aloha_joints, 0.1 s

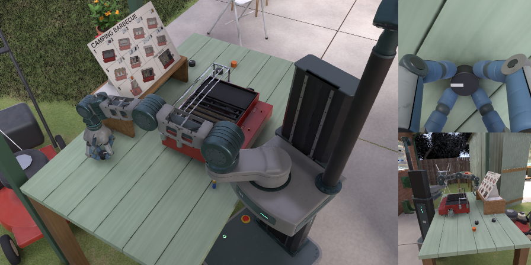R joints 36 30 75 38 -1 67 14, 413 -593 24, 0 0 -100, 17 -99 0, 36, tips 0 -28 157, 28 0 157, 0 27 158, -27 0 158. Torso joints 582. Base. Camera 731 434 1167, -44 -54 -72, -76 65 -1
[0.635, 0.522, 1.317, 0.657, -0.010, 1.167, 0.251, 0.22, 0.000, -0.028, 0.157, 0.028, 0.000, 0.157, 0.000, 0.027, 0.158, -0.027, 0.000, 0.158, 0.582, 0.000, 0.000, 0.000]

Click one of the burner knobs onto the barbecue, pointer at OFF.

[0.636, 0.521, 1.318, 0.656, -0.010, 1.167, 0.251, 0.12, 0.000, -0.024, 0.156, 0.021, 0.000, 0.156, 0.000, 0.021, 0.156, -0.021, 0.000, 0.156, 0.582, 0.000, 0.000, 0.000]
